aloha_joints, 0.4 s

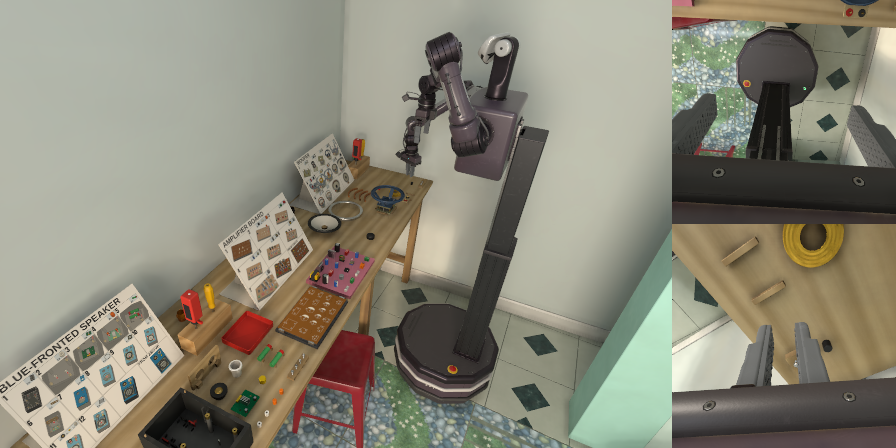R joints 80 57 -118 83 -57 -5 -128, 445 -396 927, -4 -8 -100, 91 -41 0, 18. L joints 156 10 -114 122 -41 49 -150, 308 -21 1310, 0 0 -100, 0 -100 0, 110. Torso joints 925. Base. Camera -138 1579 1964, 38 -73 -57, -88 -48 3
[2.726, 0.176, -1.990, 2.135, -0.720, 0.849, -2.614, 1.00, 1.392, 0.987, -2.064, 1.447, -0.991, -0.085, -2.241, 0.16, 0.925, 0.000, 0.000, 0.000]

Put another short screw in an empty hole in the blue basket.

[2.726, 0.177, -1.992, 2.135, -0.720, 0.849, -2.616, 1.00, 1.381, 1.171, -2.097, 1.360, -0.885, 0.027, -2.532, 0.16, 0.925, 0.000, 0.000, 0.000]
